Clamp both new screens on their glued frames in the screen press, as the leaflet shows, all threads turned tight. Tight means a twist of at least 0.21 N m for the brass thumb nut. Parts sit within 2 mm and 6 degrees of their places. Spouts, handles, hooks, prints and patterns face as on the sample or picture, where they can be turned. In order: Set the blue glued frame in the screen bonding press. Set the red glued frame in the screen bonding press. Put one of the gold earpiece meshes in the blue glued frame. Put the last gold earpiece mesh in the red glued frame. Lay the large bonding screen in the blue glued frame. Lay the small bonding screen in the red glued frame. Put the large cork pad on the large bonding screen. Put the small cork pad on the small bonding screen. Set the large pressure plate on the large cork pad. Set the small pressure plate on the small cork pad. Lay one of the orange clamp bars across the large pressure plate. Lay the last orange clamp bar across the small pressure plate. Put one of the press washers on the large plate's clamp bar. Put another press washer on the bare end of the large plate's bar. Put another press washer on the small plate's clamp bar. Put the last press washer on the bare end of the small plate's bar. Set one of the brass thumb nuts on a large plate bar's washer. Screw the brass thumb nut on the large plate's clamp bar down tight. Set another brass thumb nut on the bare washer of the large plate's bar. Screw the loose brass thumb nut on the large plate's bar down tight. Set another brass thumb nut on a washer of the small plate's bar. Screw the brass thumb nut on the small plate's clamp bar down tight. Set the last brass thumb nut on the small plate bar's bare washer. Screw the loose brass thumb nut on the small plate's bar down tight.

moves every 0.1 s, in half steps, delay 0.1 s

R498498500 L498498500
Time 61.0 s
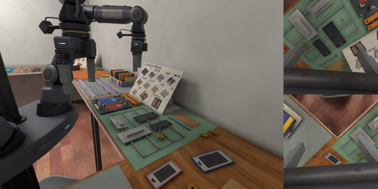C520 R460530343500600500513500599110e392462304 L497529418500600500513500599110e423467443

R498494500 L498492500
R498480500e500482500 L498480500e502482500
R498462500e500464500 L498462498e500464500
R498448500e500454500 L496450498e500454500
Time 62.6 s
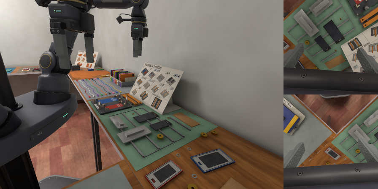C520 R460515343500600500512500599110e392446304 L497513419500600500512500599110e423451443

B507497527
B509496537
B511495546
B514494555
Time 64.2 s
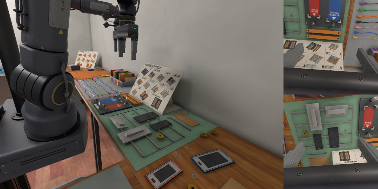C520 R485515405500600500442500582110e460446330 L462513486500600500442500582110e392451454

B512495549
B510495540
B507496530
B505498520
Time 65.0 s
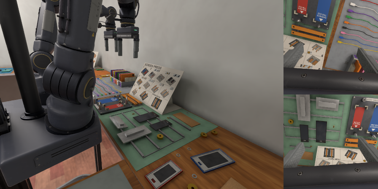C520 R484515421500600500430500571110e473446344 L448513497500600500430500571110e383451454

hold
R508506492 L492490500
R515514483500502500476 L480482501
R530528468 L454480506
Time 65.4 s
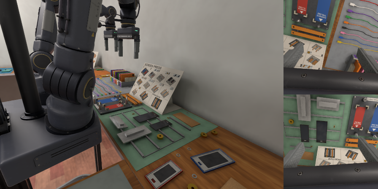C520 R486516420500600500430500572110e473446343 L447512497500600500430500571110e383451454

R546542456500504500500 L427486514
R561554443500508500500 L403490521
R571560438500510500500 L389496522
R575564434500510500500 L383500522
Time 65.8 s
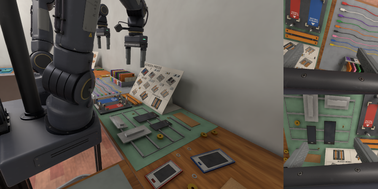C520 R496525410500600500433500574087e474447338 L431510501500600500430500571110e374450450

R575566434500510498500 L383500524
R573566434500512498500 L385500524
R573564434500512500500 L385500524
R575566432500512500500 L381500524
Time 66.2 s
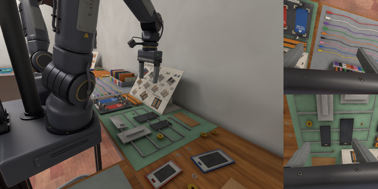C520 R512540396500600500439500580086e475447336 L406510507501600500430501571110e363448443

R575566434500514498500 L385500522
R575566434500514498500 L397504519
R573564434500514498500 L415508516
R575564434500514498500 L440512511
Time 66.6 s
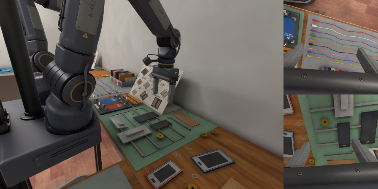C520 R528554382499600500447500585086e480449340 L384511512500600500430501571110e359448438

R573564436500512498500 L468514506
R573566434500512500500
R575564434500512500500 L496502498
R575564432500512498500
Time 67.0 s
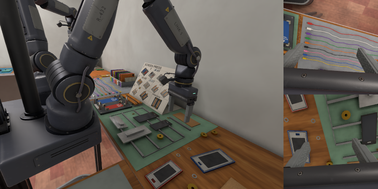C520 R544568369499600500456500590086e491454346 L378513513500600500430500571110e359448438

R575566434500512498500
R571564438500510498500
R571566438500508500500
R557562449502506500500
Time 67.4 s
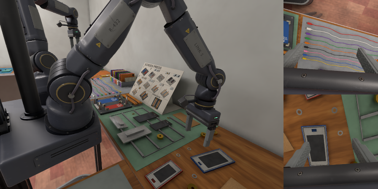C520 R560583355500600500463500593086e506464348 L377513513500600500430500571110e359448437

R546560458
R527546475500502498500
R511530489
R502514498
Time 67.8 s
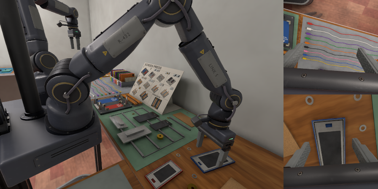C520 R568594347499600500465500594086e517476346 L378513513500600500430500571110e359448437

hold
hold
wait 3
R498496498 L496498498
hold
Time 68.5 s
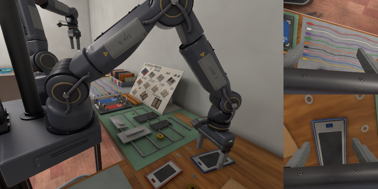C520 R568596347500600500465500594086e518477346 L378513513500600500430500571110e359448437

hold
hold
R506504502
R512510505
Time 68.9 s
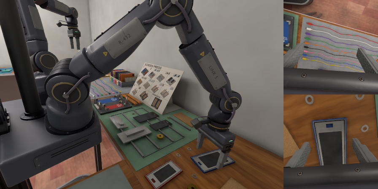C520 R568595347500600500465500594086e518477346 L377513513500600500430500571110e359448437

R518520507
R520524507
R512522505
R502514502
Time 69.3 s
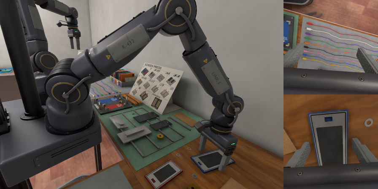C520 R572600348499600500465500594086e521481347 L377513513500600500430500571110e359448437

R498508500
hold
hold
R500498498500500500482
hold
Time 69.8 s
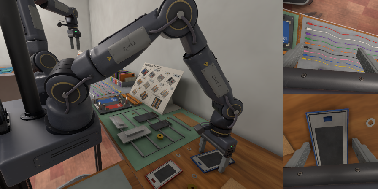C520 R572602349500600500465500594086e522483347 L377513513500600500430500571110e359448437

hold
hold
R498498500
hold
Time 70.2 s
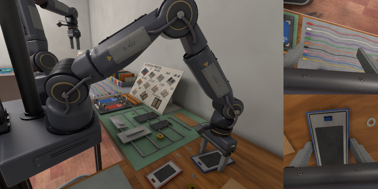C520 R573602348500600500465500594072e522483347 L377513513500600500430500571110e359448437

R498498500500500498494
hold
hold
hold
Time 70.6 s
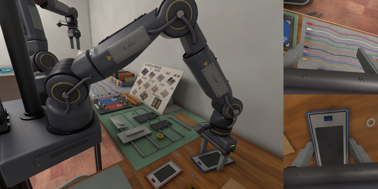C520 R572601349500600500465500594072e522483347 L377513513500600500430500571110e359448437

R498486498
R498470500
R488446509500496500500
R477432521500492500500
R456442542500480500500
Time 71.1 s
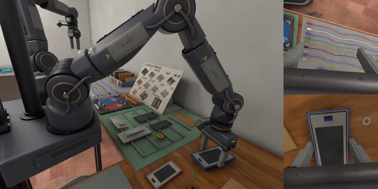C520 R572596349500600500464500593071e519479347 L377513513500600500430500571110e359448437

R437460561500470502500 L498500500
R422476576500458502500
R412486585500450500500
R412492585500444500500
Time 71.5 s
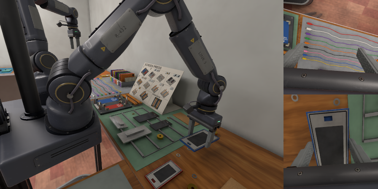C520 R560586362500600500445500584071e510468350 L377513513500600500430500571110e359448437

R412492585500438500500
R410492587502432502500
R412492585502430500500
R414494583500428500500
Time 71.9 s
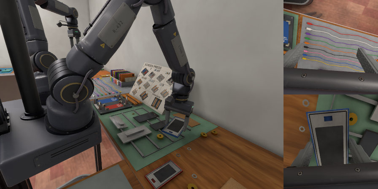C520 R541585381500600500414500551071e503463355 L377513513500600500430500571110e359448437

R414494583500428500500
R414494581500426502500
R418492578500426502500
R422492576500428500500
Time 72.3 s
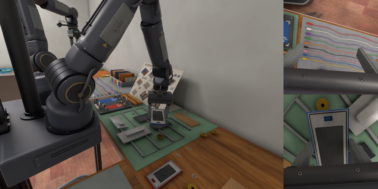C520 R523584399500600500400500499071e499460361 L377513513500600500430500571110e359448437

R422494576502428500500
R422494574502426500500
R422492576500426500500
R422492576500428500500
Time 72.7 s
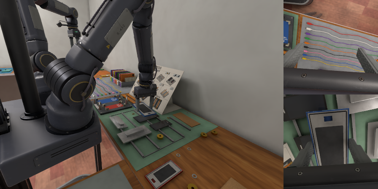C520 R507583415500600500415500447071e497461369 L377513513500600500430500571110e359448437

R422494576500428502500e487514553
R418494578500426502500
R416492580502426500500
R416492580502428500500
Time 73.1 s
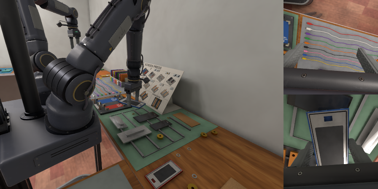C520 R490581433500600499455499411071e494464381 L377513513500600500430500571110e359448437

R414492583502430500500
R412492587500432500500
R414492585500436500500
R412492587502440502500
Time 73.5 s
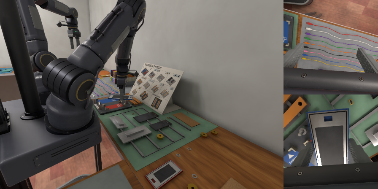C520 R472580451500600500506500400071e490470394 L377513513500600500430500571110e359448437

R414494583502446502500
R418502578502454500500
R425514570502462500500
R448538549500476500500
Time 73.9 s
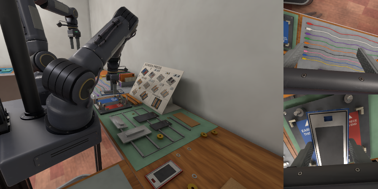C520 R453579469500600500545500411071e482480408 L377513513500600500430500571110e359448437

R469556530500486500500
R487552513502494500500
R496534502
R500518498
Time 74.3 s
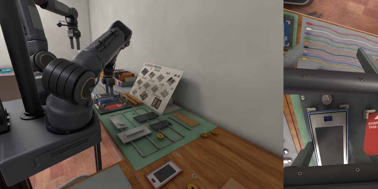C520 R446589477500600499556499417071e476490417 L377513513500600500430500571110e359448437

hold
hold
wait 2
R500498496
R500498494
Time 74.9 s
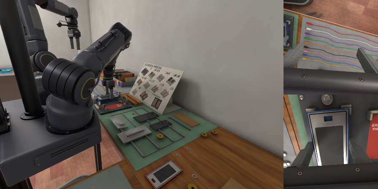C520 R446592478500600500556500417071e476492418 L377513513500600500430500571110e359448437

hold
R502498496
hold
hold
R500506498
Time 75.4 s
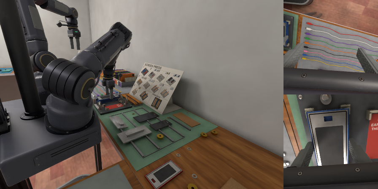C520 R446592477500600500556500417071e476491418 L377513513500600500430500571110e359448437

R498514498
R498522498
R500524498
R502520498
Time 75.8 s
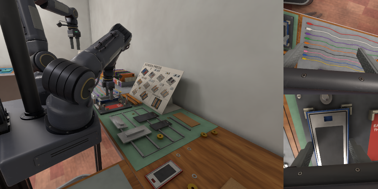C520 R445595477500600500556500417071e475493419 L377513513500600500430500571110e359448437

R500514498
hold
hold
hold
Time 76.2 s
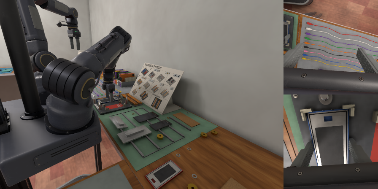C520 R446598477500600500556500417072e475495420 L377513513500600500430500571110e359448437

R500498496500500500510
hold
hold
R500498498
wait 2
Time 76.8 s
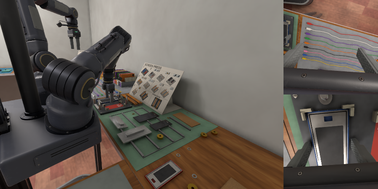C520 R446598477500600500556500417082e475495420 L377513513500600500430500571110e359448437

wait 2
R500486498
R502470496500500500491
R507446488500504502500
R515430475500508502500
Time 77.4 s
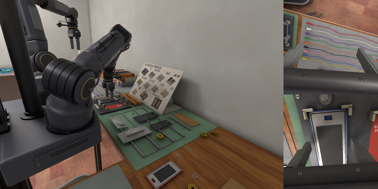C520 R446594477500600500556500417082e475493419 L377513513500600500430500571110e359448437

R532436454500518500500
R545456432500528500500
R561478411500540500500
R565496403500550500500
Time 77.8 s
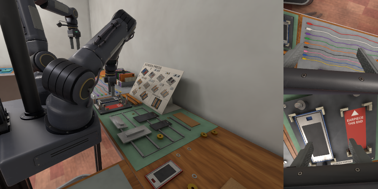C520 R453582466500600500542501409073e481481409 L377513513500600500430500571110e359448437

R567506398498556500500
R567506396498562500500
R565506395500566500500
R563506395500570500500
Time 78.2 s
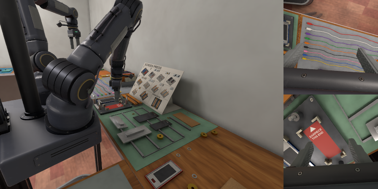C520 R468583444500600500500500400073e487470395 L377513513500600500430500571110e359448437

R563506395498574500500
R561504397498574500500
R557504399500574500500
R555506399500574500500
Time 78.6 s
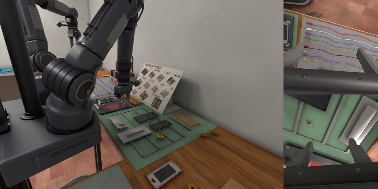C520 R480585422499600500448500414073e489462381 L377513513500600500430500571110e359448437

R553506401498572500500
R551504401498574500500
R549504403500572498500
R549506401500572498500
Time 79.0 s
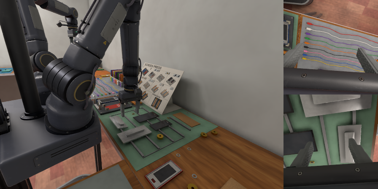C520 R491586401499600501411500454073e490457370 L377513513500600500430500571110e359448437

R547506403498570500500
R547504403498568500500
R545504404500566500500
R543506404500562500500
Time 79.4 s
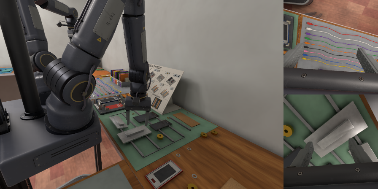C520 R501587381500600500400500504073e491455359 L377513513500600500430500571110e359448437

R541506404500560500500
R541504404498558500500
R541504402498556500500
R541506402500552498500
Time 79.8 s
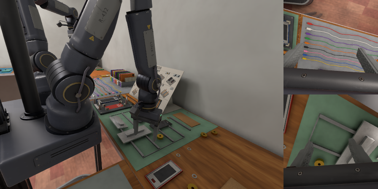C520 R510589361499600500411499546073e493455347 L377513513500600500430500571110e359448438

R541506398500550498500
R539508398498546500500
R533514408498536500500
R528522422500526500500
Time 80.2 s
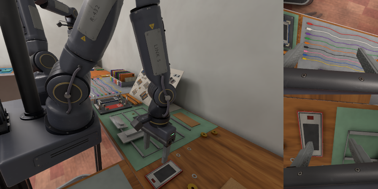C520 R518590339500600500434500575073e495457336 L377513513500600500430500571110e359448438

R517526449500516500500
R509524476500508500500
R502514492
hold
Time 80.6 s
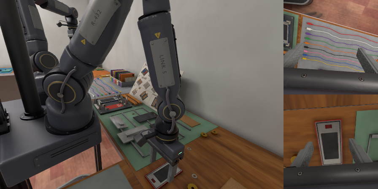C520 R522596330500600501442499581073e500461330 L377513513500600500430500571110e359448437

hold
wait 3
R498500502
hold
hold
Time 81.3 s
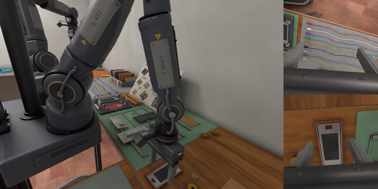C520 R522596330500600500442500581073e501462330 L377513513500600500430500571110e359448437

hold
R504504502
R510510505
R514518507
R516522507
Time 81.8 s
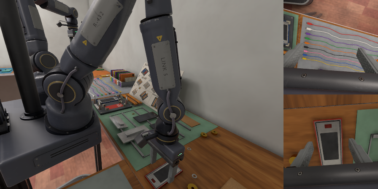C520 R523597331500600500442499581073e502463331 L377513513500600500430500571110e359448437

R510520503498502498500
R502514500
R498506500500500500500
hold
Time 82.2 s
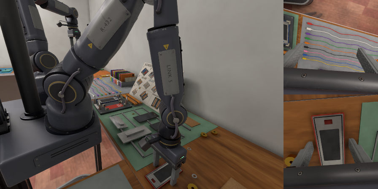C520 R525601332500600499442501582073e507466333 L377513513500600500430500571110e359448437

hold
R498500498500500500481
hold
hold
R500498498
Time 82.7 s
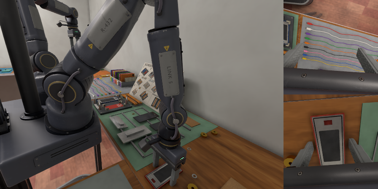C520 R525602332500600500442500582066e507467333 L377513513500600500430500571110e359448437

hold
hold
R498498500500500500494
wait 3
R498488500
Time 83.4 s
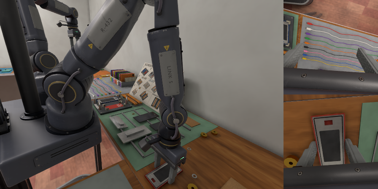C520 R525601332500600500442500582057e507467333 L377513513500600500430500571110e359448437

R498472504500498500500
R491454518500492500500
R484444537500484500500
R473452565500470500500
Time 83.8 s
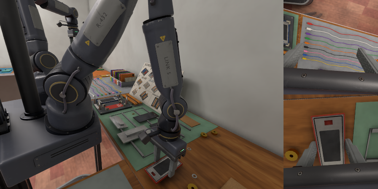C520 R524595335500600500439500579057e503462334 L377513513500600500430500571110e359448437

R464466586500456500500
R461482596500446500500
R459490600502440500500
R457492598502434500500
